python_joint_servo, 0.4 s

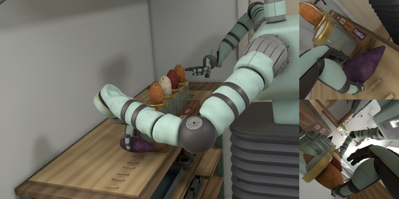R joints 76 99 -109 121 15 63 -73, 390 -229 177, 77 63 -1, -63 77 0, 64, tips 12 1 105, 18 77 106, 3 78 106. L joints 32 59 -15 95 130 -105 -33, 451 298 69, 3 0 -100, 2 100 0, 45, tips 13 -9 105, 18 -67 105, 4 -67 105. Torso joints 257. Base. Camera -17 1247 539, 37 -88 -30, -93 -36 -9
right.servo_j([1.321, 1.731, -1.895, 2.119, 0.262, 1.093, -1.282])
right.gripper.move(0.064)
right.move_thumb(0.012, 0.001, 0.105)
right.move_index(0.018, 0.077, 0.106)
right.move_middle(0.003, 0.078, 0.106)
left.servo_j([0.564, 1.024, -0.270, 1.658, 2.272, -1.833, -0.579])
left.gripper.move(0.045)
left.move_thumb(0.013, -0.009, 0.105)
left.move_index(0.018, -0.067, 0.105)
left.move_middle(0.004, -0.067, 0.105)
torso.move(0.257)
base.move(0.000, 0.000, 0.000)

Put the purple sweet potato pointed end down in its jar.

right.servo_j([1.360, 1.909, -1.857, 2.150, 0.130, 1.194, -1.137])
right.move_thumb(0.013, 0.000, 0.105)
right.move_index(0.017, 0.077, 0.106)
left.servo_j([0.479, 1.059, -0.101, 1.829, 2.234, -1.765, -0.709])
left.gripper.move(0.030)
left.move_thumb(0.014, -0.027, 0.102)
left.move_index(0.018, -0.057, 0.104)
left.move_middle(0.004, -0.060, 0.104)
